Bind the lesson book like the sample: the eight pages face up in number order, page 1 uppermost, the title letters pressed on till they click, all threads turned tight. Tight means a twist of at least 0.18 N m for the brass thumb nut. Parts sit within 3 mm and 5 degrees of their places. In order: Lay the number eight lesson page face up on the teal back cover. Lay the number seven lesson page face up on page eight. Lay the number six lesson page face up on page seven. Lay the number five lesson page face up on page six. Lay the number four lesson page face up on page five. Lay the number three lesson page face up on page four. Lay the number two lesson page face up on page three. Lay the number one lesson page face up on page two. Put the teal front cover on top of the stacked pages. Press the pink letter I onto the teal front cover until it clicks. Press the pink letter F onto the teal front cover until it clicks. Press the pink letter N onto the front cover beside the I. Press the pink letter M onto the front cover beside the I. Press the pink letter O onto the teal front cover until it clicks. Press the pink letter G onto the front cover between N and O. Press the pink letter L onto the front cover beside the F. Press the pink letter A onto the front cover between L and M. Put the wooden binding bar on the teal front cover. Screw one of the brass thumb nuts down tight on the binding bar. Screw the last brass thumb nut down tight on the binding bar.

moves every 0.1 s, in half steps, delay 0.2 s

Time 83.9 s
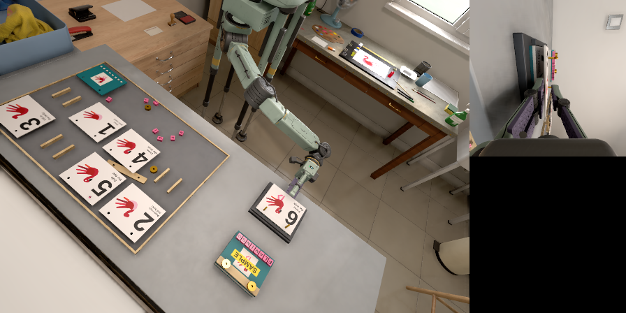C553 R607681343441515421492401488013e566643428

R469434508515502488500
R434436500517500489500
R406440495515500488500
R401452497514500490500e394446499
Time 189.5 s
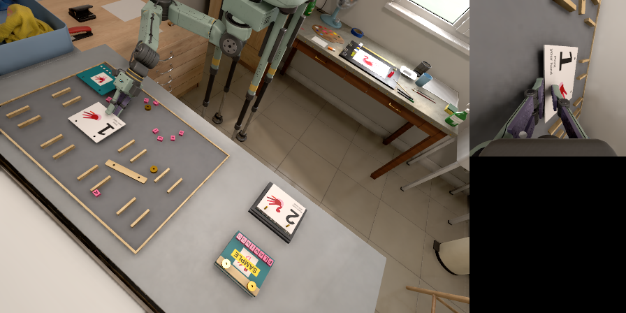C553 R430684411456568441460426446009e454640538

hold
hold
hold
hold
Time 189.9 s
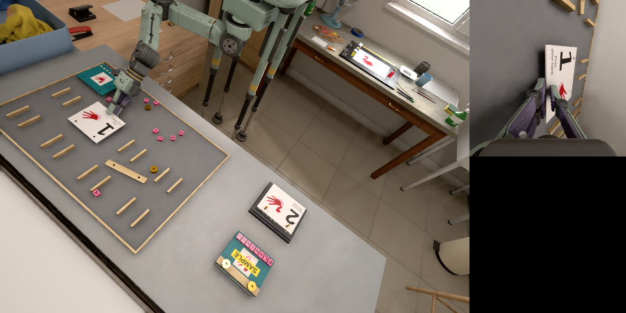C553 R430684411456567440460426446007e454640538

R500476500500500500500
R500446500497500501500
R504416499495500502500e507454505
R512402496494500504500e508450503
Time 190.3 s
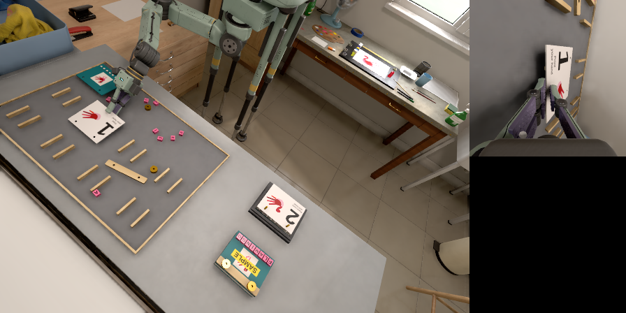C553 R430677411455565439461424447004e454638538

R542414483494500504500e504454489
R574444471494500504500e499466472
R594472461494500504500
R603488460494500504500
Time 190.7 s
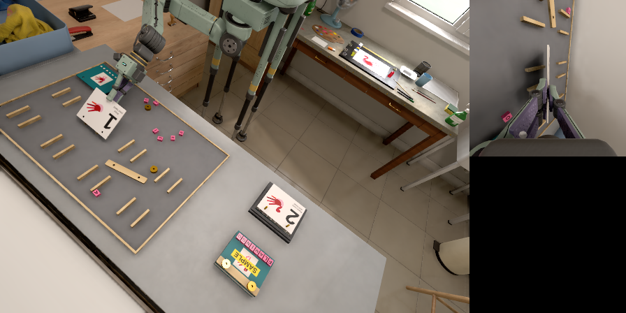C553 R438662408453562437463421450002e455628536

R606496459495500502500
R606498459497500503500e496482422
R608498458497500503500e502474411
R606498459497500503500
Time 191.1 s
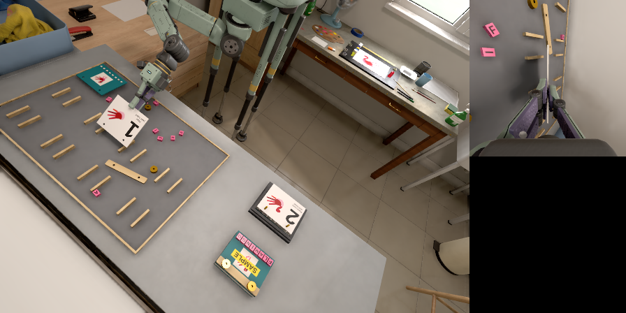C553 R460660399452558435465419453002e454626522

R608498460496500501500
R608498460495500502500e518484394
R606498459e528480391
R603498460497500503500e534484391
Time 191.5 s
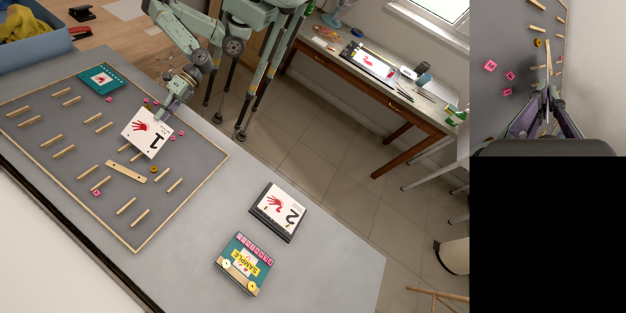C553 R485660389450555433467416456002e456622501

R606498459497500503500e544486388
R608498460495500502500e551486391
R605498461497500503500e559490394
R608498460497500503500e567494394
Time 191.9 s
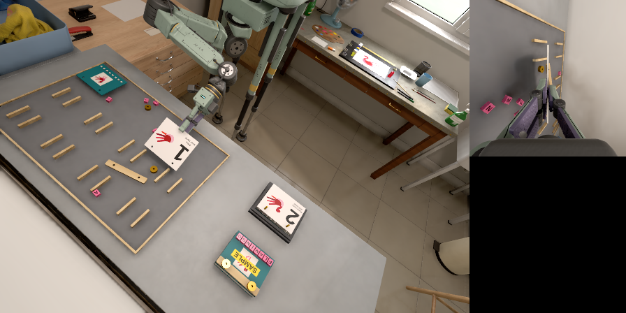C553 R507659380449552432469415458002e464618478

R608498458495500502500e576496400
R605498461495500502500e578498411
R603498460e584500417
R606498459497500503500e589502421
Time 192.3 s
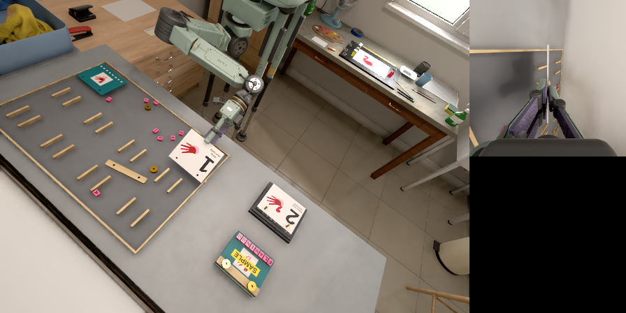C553 R529659371447549431470413461002e479617457

R608498460495500502500e594506427
R608498460495500502500e597508435
R608496460495500502500e601510442
R605496461497498503500e602510451
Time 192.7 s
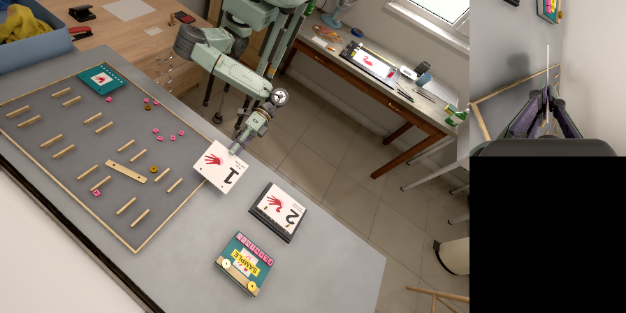C553 R549659363446547430471412463002e499618441

R608498460497498503500e604512458
R608498460495498502500e606514465
R608502460492498504500e610518471
R605504461489498507500e614518479
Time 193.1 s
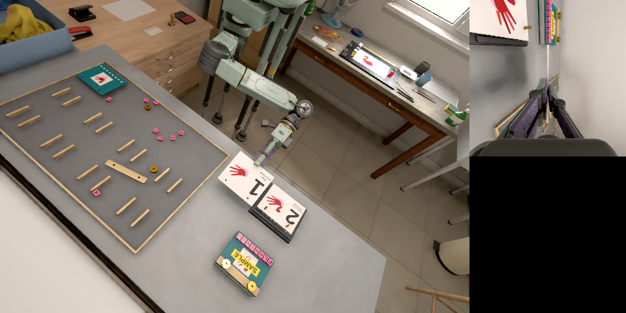C553 R571658355445544429473410465002e521621431

R603512460486500510500e620528485
R603522462480500514500e626538492
R596534464474498519500
R583542468472498520500
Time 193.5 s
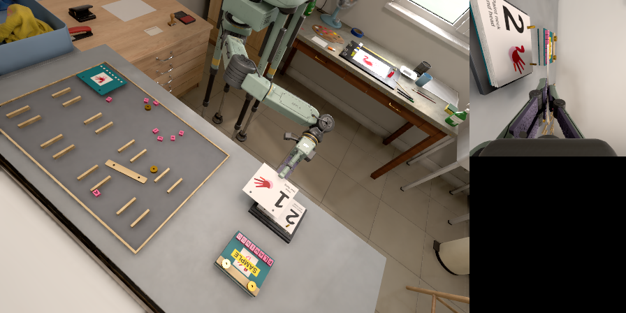C553 R593661346441533426480406474002e547627427

R557548478478498515500
R530548487488498511500
R506530494
R501512498
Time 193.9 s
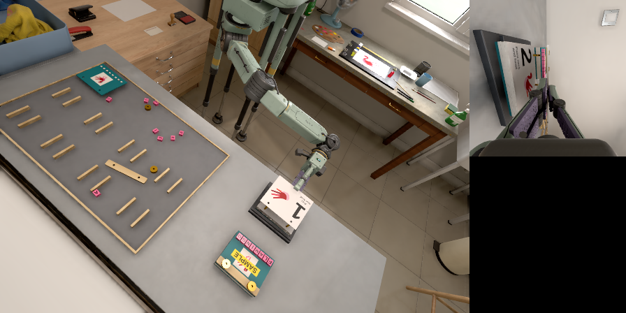C553 R606670342439515422491401488002e564638428

hold
hold
hold
R498506499
R498514499
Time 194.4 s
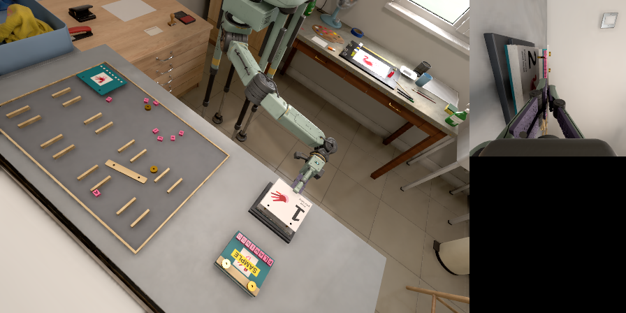C553 R606671341439515422491401488002e565639428

R498518499
R500516500
R502520501
R500526500e508510501
